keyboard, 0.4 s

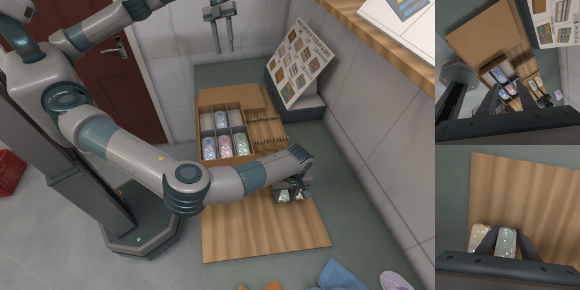R 189 783 375, 0 100 0, -99 0 -11, 53. L -5 442 905, 10 92 -38, 94 -21 -27, 48. Base. Camera 1631, -6 76 64, 100 8 0

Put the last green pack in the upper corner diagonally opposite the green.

R> x9
